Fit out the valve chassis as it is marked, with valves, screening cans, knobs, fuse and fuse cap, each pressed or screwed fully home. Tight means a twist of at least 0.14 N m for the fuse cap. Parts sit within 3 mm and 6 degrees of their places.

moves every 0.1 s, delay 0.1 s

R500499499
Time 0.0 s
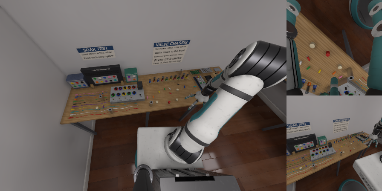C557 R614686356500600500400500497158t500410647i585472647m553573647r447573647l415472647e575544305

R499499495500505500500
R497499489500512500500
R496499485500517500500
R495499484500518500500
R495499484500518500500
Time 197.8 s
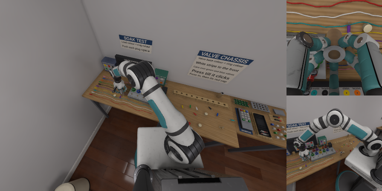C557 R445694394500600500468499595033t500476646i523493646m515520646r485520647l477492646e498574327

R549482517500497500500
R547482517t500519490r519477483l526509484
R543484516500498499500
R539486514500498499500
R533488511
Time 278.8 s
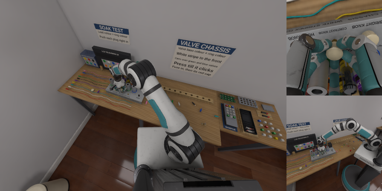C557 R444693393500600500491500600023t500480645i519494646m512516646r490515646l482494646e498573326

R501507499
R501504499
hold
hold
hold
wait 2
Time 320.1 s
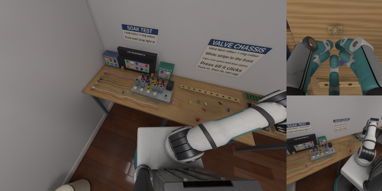C557 R702687320499600501471499596018t500483647i516495647m510514647r490513647l484495646e618574291

R496533500
R497537499
R497532499
R498522499
R499510500
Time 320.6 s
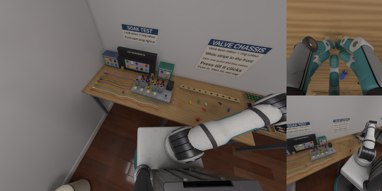C557 R701703320499600501471499596018t500483647i516495647m510514647r490513647l484495646e622582293

R499503500
hold
Rt500502500i498500500m499499500r501498500l501500500
R500499499t500506500i495501500m497496500r503496500l504501500
hold
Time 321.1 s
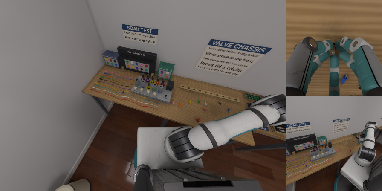C557 R701706320499600501471499596017t500484647i515495647m509514647r490513647l485495646e622584293

Rt500505500i495502500m497495500r504496500l504502500
Rt500502499i498501499m499498499r502498499l502501499
Rt500506497i493503496m496494496r505494496l507502496
Rt500502499i497501499m498498499r501498499l503501500
Rt500503499i495501498m497496498r503496498l504501499
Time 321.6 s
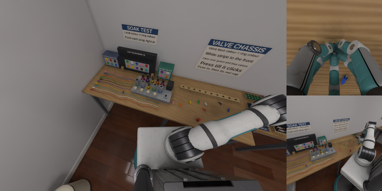C557 R701706320499600501471499596005t500490646i510497646m506509646r494509646l489496646e622584293

Rt500506497i493502496m496494496r505492495l508502496
Rt500509495i489504493m493490493r508489492l511503492
Rt500506497i493503496m496494496r505493496l506502496
Rt500505497r504494496
Rl505502497
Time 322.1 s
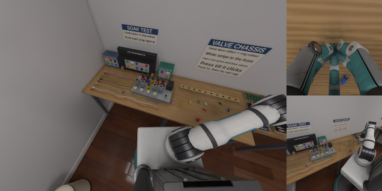C557 R701706320499600501471499596002t500491646i508497645m505507645r495508646l491497645e622584293

R499498500i494502496
R499496500
R499493500
R499490499
R498488500
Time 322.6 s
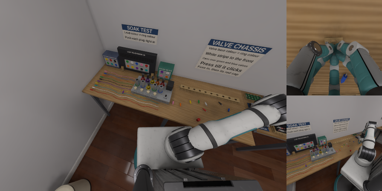C557 R701704320499600501471499596002t500491646i508497645m505507645r495508646l491497645e622583293

R495482501
R489474504
R476471510
R461474517500499500500
R453480521r505494496l504503498
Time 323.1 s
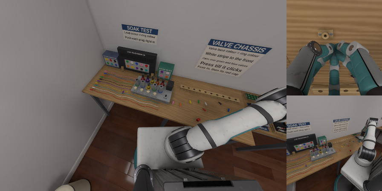C557 R694693323500600501471499596002t500491646i508497645m505507645r495508646l491497645e617574293

R451486522500499500500
R450490522
R449491522500498501500r506494495l505502497
R449491522
R449491522
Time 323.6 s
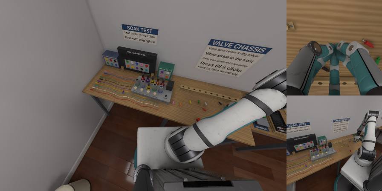C557 R667687334500600501469499595002t500491646i508497645m505507645r495508646l490498646e602557297

R450490522500499500500
R450490522500498500500
R449491522i495503497m495495496r505493495l505500497
R449491522500499501500
R450491522
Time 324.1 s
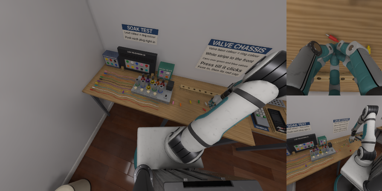C557 R640682346500600500467500594002t500491646i508497645m505507645r495508646l490497646e587547300

R450491522501499501500t500507496i493504495m494494495r506492494l506502496
R450491522501498501500i491504494m493493494r507491493l507503495
R450491522i493504495m494494495r506492494l506502496
R450491522500498500500i492504495m493492494r507491493l507502496
R450491522t500508495r508491493l508502496
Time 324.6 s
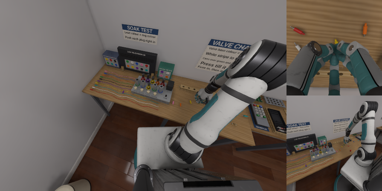C557 R613678358500600501465499593002t500491646i508498645m505507645r495508646l491497645e573541302

R450491522500499501500
R450491522500499501500
R450491521l507503496
R450492521501498501500
R451491522
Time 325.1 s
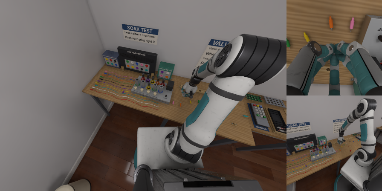C557 R586673370501600500462500593002t500491646i508498645m505507645r495508646l491497645e561538303

R452491522500499501500
R456492519500499501500
R461493517
R468494514501499501500
R474495511t500506497i493503496m494493495r507492494l505501497
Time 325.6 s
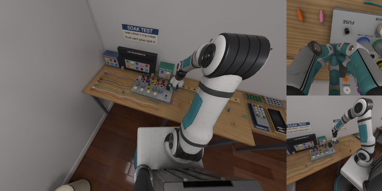C557 R562669380500600500460500592002t500491646i508498645m505507645r495508646l491497645e552538305

R481496509t500505498i495503497m495495496r506493495l504501498
R487497506500499500500m494494495
R493498502t500505497
Rl504501498
R501499499500500501500
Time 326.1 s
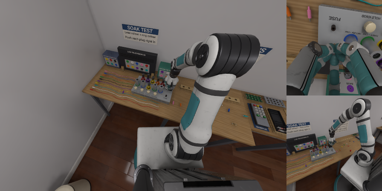C557 R554668384500600501459499591002t500491646i508498645m505507645r495508646l490497646e549538306

hold
hold
hold
hold
R502499498
hold
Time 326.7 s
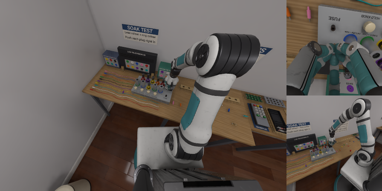C557 R554668384499600501459499591002t500491646i508498645m505507645r495508646l490497646e549538307

R502499498
hold
hold
hold
R501512499
R501525499500501500500
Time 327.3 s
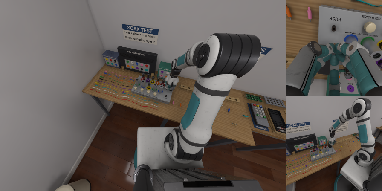C557 R555668383499600501459499591002t500491646i508498645m505507645r495508646l490497646e549538306

R501537499
R501541499
R501536499t500506497i494502497r508493494l504503498
R501526499501501500500t500507496i493502496m494493495r508492493l505503497
R501517499t500506497i494502497m495494495r508493494l504502497
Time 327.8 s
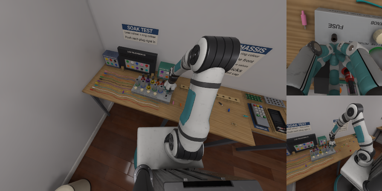C557 R555686383499600500460500592002t500491646i508498645m505507645r495508646l490497646e550545318

R501511499i495502498m495494496
R501505499i495503497l504501498
Rr506493495
hold
hold
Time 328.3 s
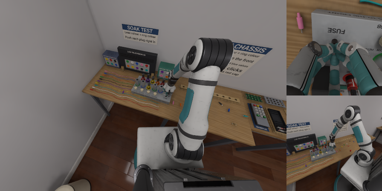C557 R555692383499600501461499592002t500491646i508497646m505507645r495508646l490497646e550548321

R500502499
R499505499
R500506499
R501506500
R501504499m496494496
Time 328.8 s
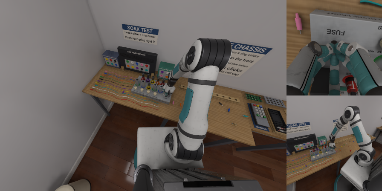C557 R555694383500600501461499592002t500491646i508497645m505507645r495508646l490497646e550549323

hold
hold
hold
R501499499t500503498i498502498m498497498r503496497l502500499
Rt500499500i499500500m499500500r500499500l500500501
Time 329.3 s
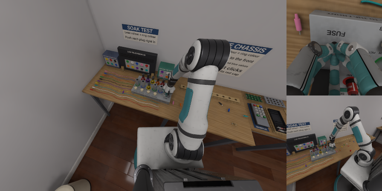C557 R555695383500600501461499592002t500491646i508497645m505507645r495508646l490497646e550550323

Ri501500500m500501500r500501500l499500500
Rr500501500
Rt500499500i501500500m501501500r499501500l499500500
Ri501499500m501501500r499501500l498499500
Rt500495500i504498500m503504500r497504500l496499500
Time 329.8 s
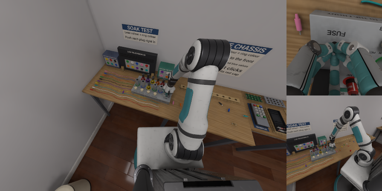C557 R555695383500600501461499592006t500489647i509497646m506508646r494510647l488497647e550549323

Ri504499500
Ri504499501r498502500l498499500
Rm501502501
Ri502500501m501501501r499500500
R500493500m501501501
R500482500
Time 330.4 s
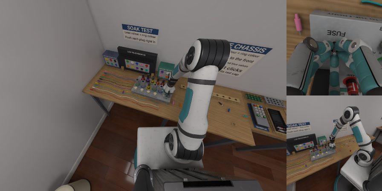C557 R555695383500600501461499592015t500484646i514495647m509512646r491513647l485495646e550550323

R501468498
R503456497
R508451493500499500500t500497500i503499500m502503500r498503500l497499500
R516454485t500493500i507498500m504506500r496505500l493498500
R525466476499498500500t500490500i510497500m506508500r494508500l491497500
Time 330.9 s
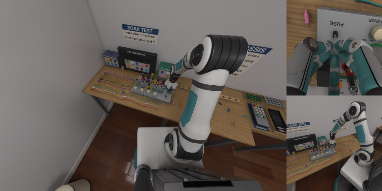C557 R556677382500600501460499592016t500484646i515495647m510513647r491513646l485495646e550541311

R534483469499497500500t500491500i509497500m505507500r495507500l491497500
R539500465500497500500
R540510464500497500500
R539515464500497500500
R538517464499497499500
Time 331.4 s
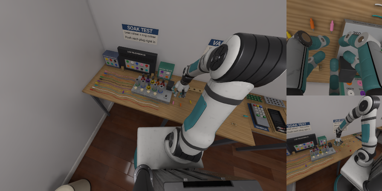C557 R574670367499600501456499590037t500473646i525492646m515521646r485521646l475492646e555535298

R538517464499497499500
R538516465500497499500
R538517464500497500500
R538517464500497500500
R538516465500497499500
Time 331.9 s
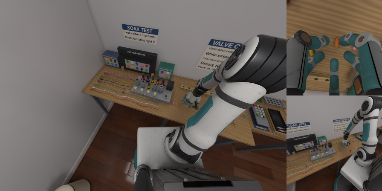C557 R594680348499600501451499587038t500473646i526492647m516521646r484521646l474492646e563536296

R537516465500497499500
R535516467499497499500
R533514470499498499500
R528512474500498499500
R523510478
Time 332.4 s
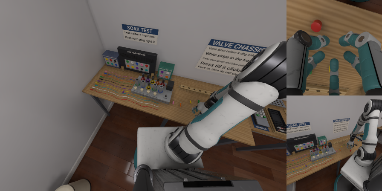C557 R614688331499600501446499584038t500473646i526492647m516521646r484521646l474492646e575539294

R518508483500499499500
R513505488
R508503492499499500500
R504501496
hold
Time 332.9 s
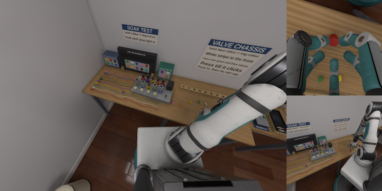C557 R623693323499600501444499583038t500473646i526492647m516521646r484521646l474492646e582542293

hold
hold
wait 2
R498500500
hold
R499499500
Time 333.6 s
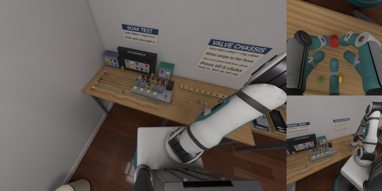C557 R623693323499600500444499583038t500473646i526492647m516521646r484521646l474492646e582542293

hold
hold
R500509505
R500519510
R500528511
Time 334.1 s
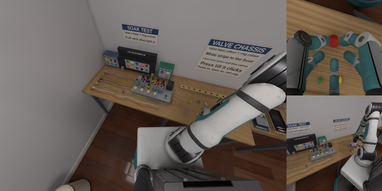C557 R623695324499600500444499583038t500473646i526492647m516521646r484521646l474492646e584542295

R500532509
R500529505
R500521501
R500510499
hold
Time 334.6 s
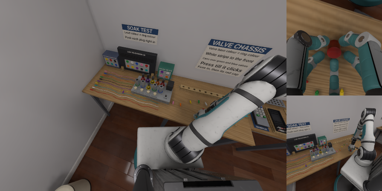C557 R623709327499600500444499583038t500473646i526492647m516521646r484521646l474492646e592552303

R499499499
Rt500502500i498500500m499499500r501499500l501500500
Rt500505500i495501500m497496500r503496500l504501500
hold
Rt500505500i495502500m497496500r503496500l504501500
Rt500505500i495502500m497496500r503496500l504501500
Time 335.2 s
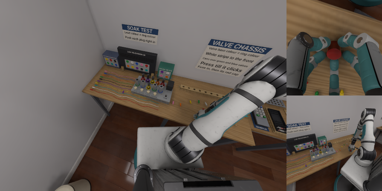C557 R623710327499600500444499583031t500477647i522493647m514519647r486519647l477493646e593553303

Rt500505500i495502500m497496500r503496500l504501500
Rt500505500i495502500m497496500r503496500l504501500
Rt500500499i495502500m500499500r502498500l504502500
Rt500499499i499500499m500500499r500500499l502501500
Rt500507497i491503495m494492495r505492495l507503496
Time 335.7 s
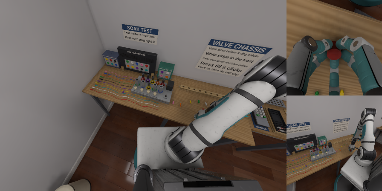C557 R623709327499600500444499583022t500481647i517494648m511516648r489515647l481494647e593553303

Rt500513494i484505490m489485490r510486490l515505491
Rt500517492i478507486m486481487r514481487l521507487
Rl520507488
Rl519507488
hold
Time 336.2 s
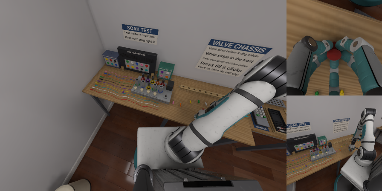C557 R623710327499600500444499583019t500483646i516496646m511514646r489514646l483494646e593553303

hold
R499487500
R498474501
R492463506500499499500
R483459513500497500500
R473462521500496500500t500515491i479505487l518508488
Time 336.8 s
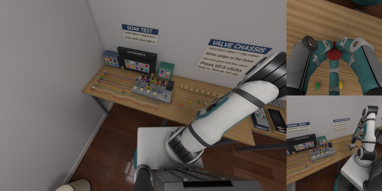C557 R622700329500600500444499583019t500483646i516496646m511514646r489514646l483494646e586546300

R466470527500496500500
R462477531500495500500
R461482533500495501500
R460485534500495501500
R460486534501495501500
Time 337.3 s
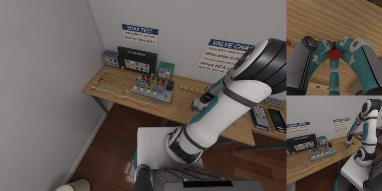C557 R604685343500600500437500578019t500483646i516495646m511514646r490514646l483494646e569538298

R460486534501495501500
R460486533500495501500
R460486534500495501500i479504488m485483487r514483487l517508489
R460486534501495501500
R461486533501494501500
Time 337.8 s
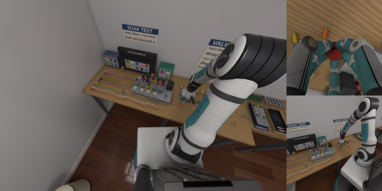C557 R582677361500600500430500572019t500483646i516495646m511514646r490515646l483494646e559537300

R462486532501495501500
R465488529500496501500
R470489526500496500500
R475491521501496500500
R479492517501497501500
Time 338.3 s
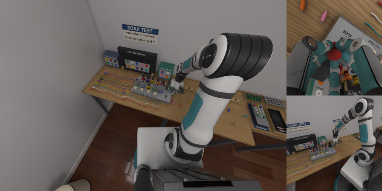C557 R562671377500600500424500565019t500483646i516495647m511514646r490515646l483495646e551538305

R485494512500498501500
R490495509
R495497504
hold
hold
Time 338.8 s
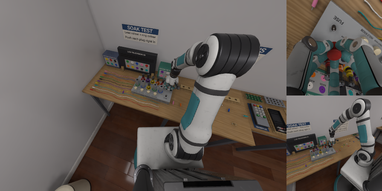C557 R554668384500600500422500562019t500483646i516495647m511514646r490515646l483495646e549539307

hold
Rt500515491m484484487r513482487l516508490
hold
R502500498
hold
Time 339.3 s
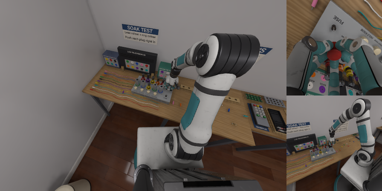C557 R554668384499600500422499562019t500483646i516495646m510515646r489515647l483494646e549539307

hold
hold
R501509499
R501522499
R501534499
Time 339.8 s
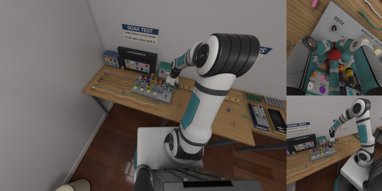C557 R555670384499600500422499562019t500483646i516495646m510515646r489515647l483494646e549539308

R500539498
R500537498
R501530498i480504488m485483486r514482486l516509490
R501520499
R501513499
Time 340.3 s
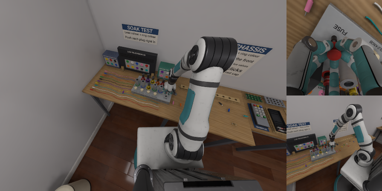C557 R555689383499600500422500562019t500483646i516495646m510515646r489515647l483494646e550546319

R500509499
R500507499
R501504499
R501501499
hold
